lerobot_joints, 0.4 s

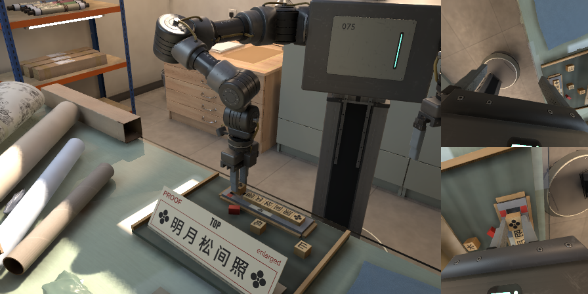R joints 94 42 -116 120 -68 -10 97, 428 -286 60, 0 -1 -100, -94 35 0, 29. L joints 131 21 -127 125 -52 21 -136, 431 172 254, 0 0 -100, 58 -82 0, 110. Torso joints 686. Camera 1316 -33 678, -83 -29 -48, -33 94 0
{"right_j1.pos": 93.7, "right_j2.pos": 41.7, "right_j3.pos": -116.4, "right_j4.pos": 120.1, "right_j5.pos": -68.1, "right_j6.pos": -9.6, "right_j7.pos": 96.7, "right_grip.pos": 26, "left_j1.pos": 131.4, "left_j2.pos": 20.5, "left_j3.pos": -127.0, "left_j4.pos": 125.2, "left_j5.pos": -52.2, "left_j6.pos": 20.9, "left_j7.pos": -135.9, "left_grip.pos": 100, "t1.pos": 686.0}

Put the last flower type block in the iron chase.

{"right_j1.pos": 93.2, "right_j2.pos": 41.7, "right_j3.pos": -116.5, "right_j4.pos": 119.7, "right_j5.pos": -67.8, "right_j6.pos": -10.0, "right_j7.pos": 96.3, "right_grip.pos": 18, "left_j1.pos": 131.4, "left_j2.pos": 20.5, "left_j3.pos": -126.9, "left_j4.pos": 125.2, "left_j5.pos": -52.2, "left_j6.pos": 20.9, "left_j7.pos": -135.9, "left_grip.pos": 100, "t1.pos": 686.0}
